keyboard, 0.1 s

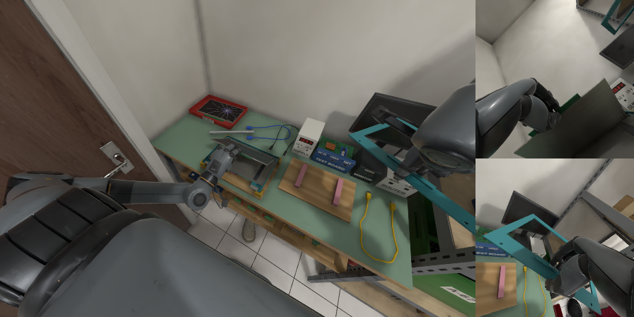R 375 289 195, 16 98 6, 92 -17 36, 27, tips 17 26 123, 26 69 125, 6 70 124, -14 43 57. L -4 465 400, 46 40 79, -27 91 -31, 0, tips 16 -42 121, 24 -55 124, 6 -54 124, -14 -43 56. Base. Camera 605, 0 78 62, 100 0 0

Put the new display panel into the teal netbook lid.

R> x15 L> a3 f11 s4 k2 q1 j1
